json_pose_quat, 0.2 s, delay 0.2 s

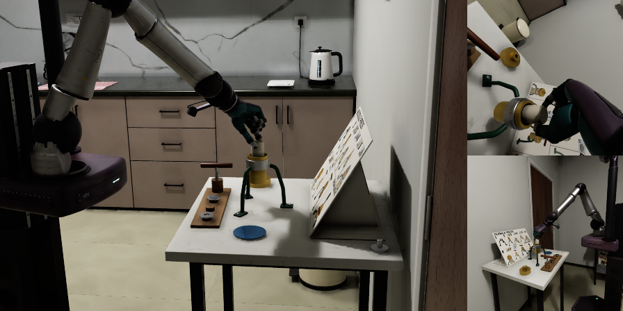R 412 429 198, 52 3 -85, -4 100 0, 19, tips 15 22 125, 15 69 126, 6 44 69, -10 41 62, -21 40 56. Base. Camera 1043 -1085 630, -41 87 -28, 91 42 -3
{"arm": {"position": [0.412, 0.429, 0.198], "rotation": [0.269, -0.020, 0.963, 0.008], "gripper": 0.019, "thumb": [0.015, 0.022, 0.125], "index": [0.015, 0.069, 0.126], "middle": [0.006, 0.044, 0.069], "ring": [-0.010, 0.041, 0.062], "little": [-0.021, 0.040, 0.056]}, "base": [0.000, 0.000, 0.000]}

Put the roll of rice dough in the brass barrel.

{"arm": {"position": [0.412, 0.428, 0.177], "gripper": 0.017, "thumb": [0.015, 0.023, 0.125], "index": [0.016, 0.067, 0.126], "middle": [0.007, 0.044, 0.071], "ring": [-0.010, 0.040, 0.064], "little": [-0.021, 0.040, 0.058]}}
